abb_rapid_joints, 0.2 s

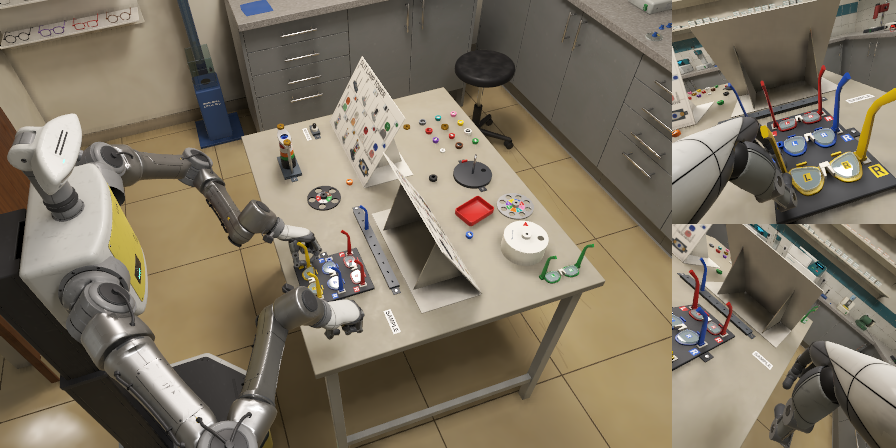R joints 45 74 -63 132 35 -65 72, 570 -270 151, 0 0 -100, 99 12 0, 12, tips 16 31 122, 18 71 123, 7 46 80, -11 43 71. L joints 33 41 -67 118 8 -67 98, 557 61 30, 4 -38 -93, -100 -9 0, 0, tips 18 -39 121, 19 -62 122, 7 -49 67, -12 -46 60. Torso joints 811. Base. Camera 411 -930 1298, 16 65 -74, 95 -31 -7
T_ROB_R: MoveAbsJ [45.1,73.5,-63.5,131.6,34.9,-64.8,72.3], vmax, fine, tool0;
T_ROB_R: g_MoveTo 11.7;
T_ROB_R: Set_thumb [16.4,30.7,122.2];
T_ROB_R: Set_index [18.1,70.7,123.2];
T_ROB_R: Set_middle [7.0,46.5,80.0];
T_ROB_R: Set_ring [-10.7,43.5,71.3];
T_ROB_L: MoveAbsJ [33.1,41.0,-66.8,118.4,8.3,-67.1,97.6], vmax, fine, tool0;
T_ROB_L: g_MoveTo 0.4;
T_ROB_L: Set_thumb [17.9,-38.7,120.5];
T_ROB_L: Set_index [19.1,-62.1,121.7];
T_ROB_L: Set_middle [7.0,-48.7,67.4];
T_ROB_L: Set_ring [-11.5,-46.1,60.0];
Set_torso [811.3];
Set_base [0.0,0.0,0.0];

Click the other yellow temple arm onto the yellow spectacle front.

T_ROB_R: MoveAbsJ [45.2,73.7,-63.4,131.8,35.0,-64.9,72.4], vmax, fine, tool0;
T_ROB_R: g_MoveTo 12.0;
T_ROB_R: Set_thumb [16.1,31.3,122.0];
T_ROB_R: Set_index [18.4,70.7,123.3];
T_ROB_R: Set_middle [7.0,46.6,80.2];
T_ROB_R: Set_ring [-10.7,43.5,71.4];
T_ROB_L: MoveAbsJ [32.9,41.0,-66.9,118.5,8.3,-67.4,97.5], vmax, fine, tool0;
T_ROB_L: g_MoveTo 1.1;
T_ROB_L: Set_thumb [17.9,-38.1,120.7];
T_ROB_L: Set_index [20.3,-62.2,122.0];
T_ROB_L: Set_middle [7.0,-48.7,67.3];
T_ROB_L: Set_ring [-11.0,-45.7,60.7];
